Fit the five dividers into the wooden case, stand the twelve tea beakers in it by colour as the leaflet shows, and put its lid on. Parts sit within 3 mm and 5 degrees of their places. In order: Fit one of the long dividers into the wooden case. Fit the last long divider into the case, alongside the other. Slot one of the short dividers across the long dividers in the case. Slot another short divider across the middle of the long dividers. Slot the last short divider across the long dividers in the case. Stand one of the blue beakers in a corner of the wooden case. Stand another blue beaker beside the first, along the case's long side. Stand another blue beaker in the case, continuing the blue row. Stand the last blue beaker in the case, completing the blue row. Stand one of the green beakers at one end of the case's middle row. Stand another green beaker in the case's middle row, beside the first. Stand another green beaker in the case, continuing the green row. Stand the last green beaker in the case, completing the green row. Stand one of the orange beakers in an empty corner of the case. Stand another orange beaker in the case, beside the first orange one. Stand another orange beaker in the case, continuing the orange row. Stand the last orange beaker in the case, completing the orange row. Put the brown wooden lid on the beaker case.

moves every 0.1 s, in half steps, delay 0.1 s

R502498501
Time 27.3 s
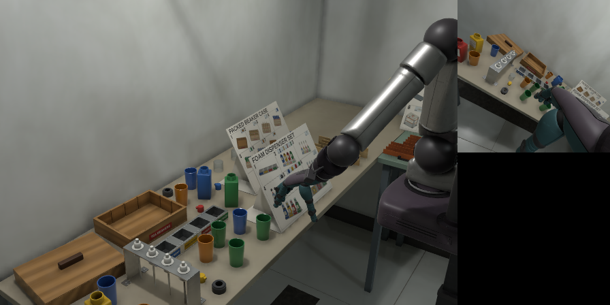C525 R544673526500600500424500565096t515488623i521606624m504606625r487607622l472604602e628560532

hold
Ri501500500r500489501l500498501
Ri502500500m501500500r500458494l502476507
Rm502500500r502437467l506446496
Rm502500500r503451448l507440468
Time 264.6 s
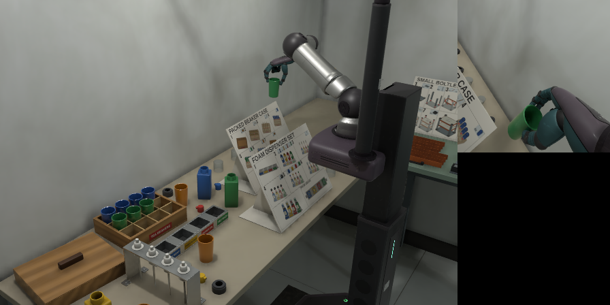C525 R553665800480598505404479520046t515515624i524576626m506576625r490542556l478542551e565606715

R416470388500494500500
R415486386498494499500e443458396
R413494385498494499500e447464395
R413496385500494500500e456468395
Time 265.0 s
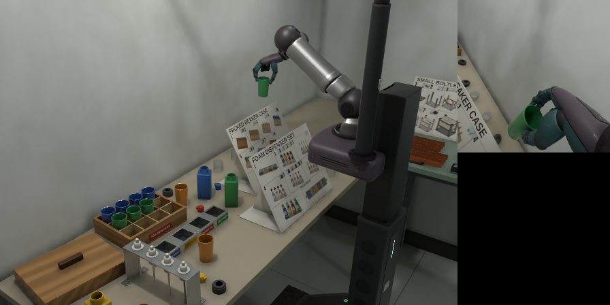C525 R539660781480598504404479517046t515515624i524576626m506576625r490542556l478542551e556595698

R413498385500494500500e464468394
R415498384500492500500e473470394
R415498384e478474396
R415498386498492499500e484476397
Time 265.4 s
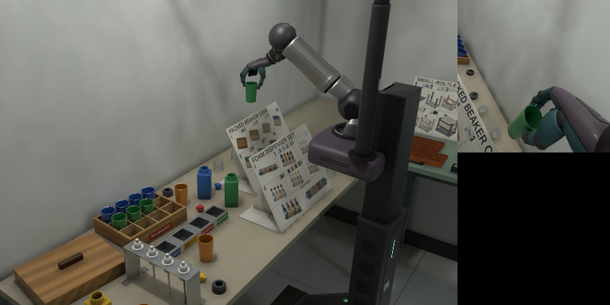C525 R524660762479598503403479514046t515515624i524576626m506576625r490542556l478542551e549590680

R415498386498492499500e490478399
R415498386500492500500e496482401
R415498386500492500500e499484402
R415498386500492500500e505488406
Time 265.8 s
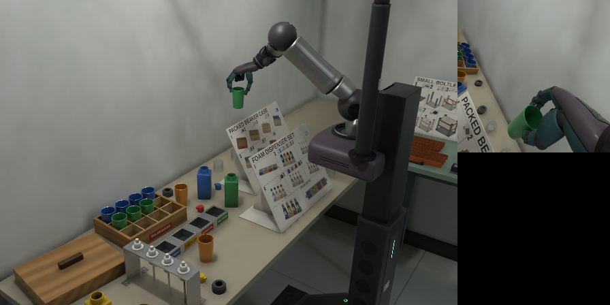C525 R509660743480598502403479509046t515515624i524576626m506576625r490542556l478542551e547586662

R416496388499492502500e507490410
R416498388499492502500t500517497i498491498r500501500e509494413
R416498388499492502500
R415498386500492500500m501492499
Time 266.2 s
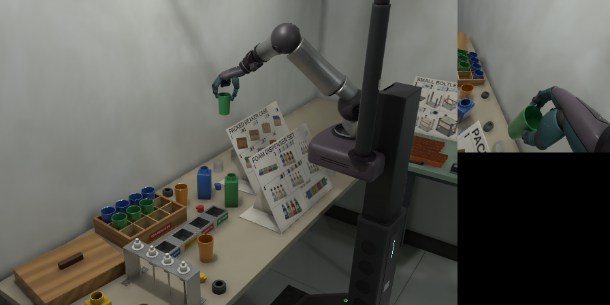C525 R494660723479598501402479505046t515514624i523576625m506576625r490543556l478542551e548584647

R415500386500494500500
R415502386500494500500e509510428
R416504388499494502500e505516433
R416508388499492502500e501520438
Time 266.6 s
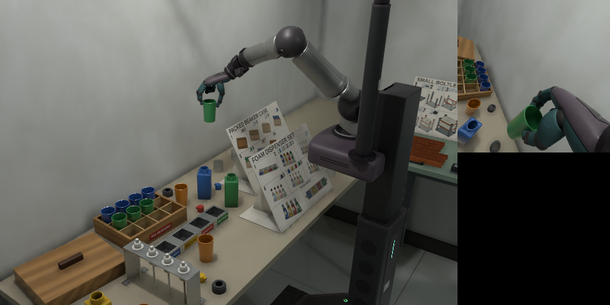C525 R479661704480598500402479501047t514514624i523575625m507576626r490543556l478542551e550584634

R416514388e500522442
R416518388500494500500e497528445
R418524389500494500500e494532448
R418528389500494500500e491538454
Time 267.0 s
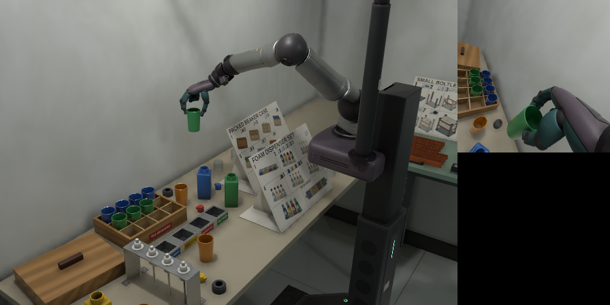C525 R464663685479598499402479498047t514514624i523575625m507576626r490543556l478542551e550587624

R419538391499494502500e485542458
R421546394499494502500e482550461
R425558399
R428568404499496502500
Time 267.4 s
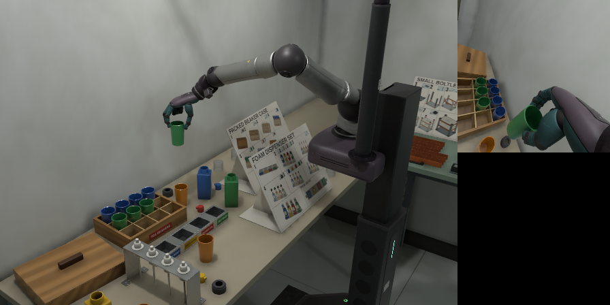C525 R450670667479598499402479494047t514514624i523575625m507576626r490543556l478542551e548594616

R435582410
R442594421502496501500
R453608434e466582480
R463618448e465588486
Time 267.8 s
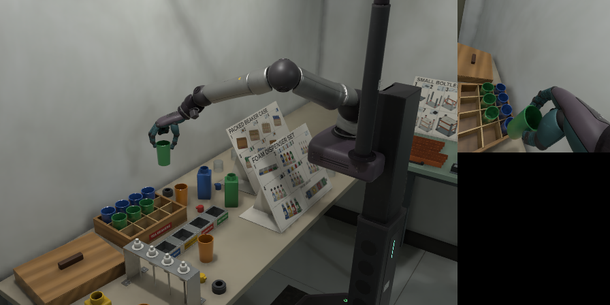C525 R438685652480598498402480492047t514514624i523575625m507576626r490543556l478542551e543605612

R477614464499500502500e469582491
R487602480e476570497
R495576490e481554501
R499552496
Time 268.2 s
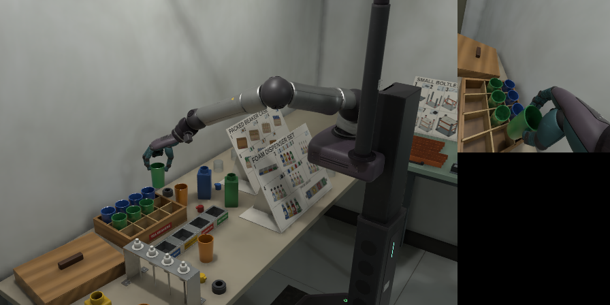C525 R434704646479598498402479492047t514514624i523575625m507576626r490543556l478542551e538618610

R502528499t502518498i499493499m499492498
hold
hold
hold
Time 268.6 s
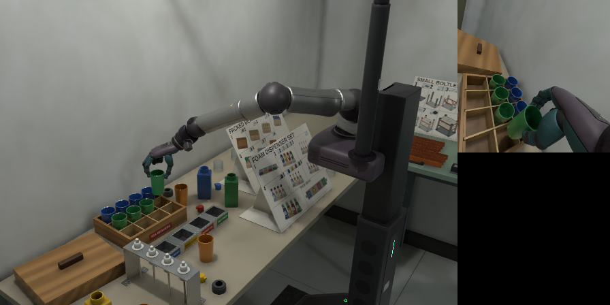C525 R433709646479598498403479492046t515514625i523576625m506576626r490543556l478542551e537623610

hold
hold
hold
R506496502
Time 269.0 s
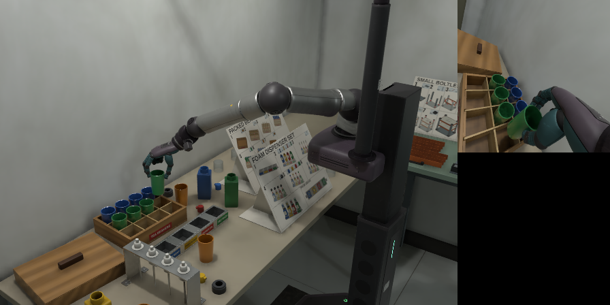C525 R433709646479598498403479492046t515514625i523576625m506576626r490543556l478542551e537623610

hold
hold
hold
R504516501502498499500
